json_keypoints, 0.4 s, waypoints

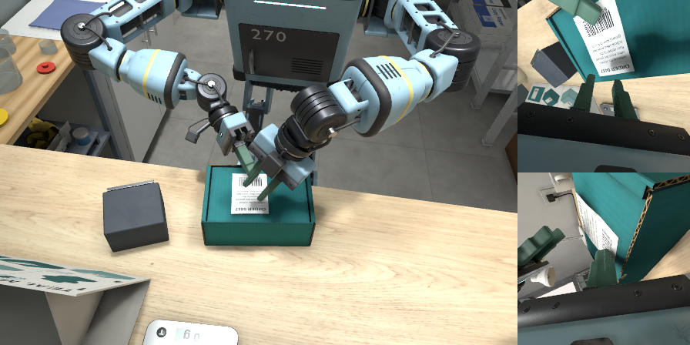R 515 -29 99, 71 57 -41, -31 -26 -91, 0. L 600 -7 156, 10 -45 -89, 48 81 -35, 28. Base. Camera 1080 55 765, -65 -8 -76, -15 99 3
{"right": {"points": [429.3, -97.7, 148.2, 517.8, -26.2, 108.6, 511.5, -31.4, 90.4]}, "left": {"points": [587.3, 46.1, 263.1, 611.0, 11.9, 148.0, 588.2, -26.8, 164.8]}, "base": [0.0, 0.0, 0.000]}

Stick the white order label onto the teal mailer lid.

{"right": {"points": [429.9, -97.5, 145.4, 518.0, -26.1, 104.9, 511.6, -31.3, 86.7]}, "left": {"points": [576.3, -0.3, 272.2, 603.9, 2.5, 153.1, 583.7, -40.8, 157.0]}, "base": [0.9, 0.3, 0.000]}
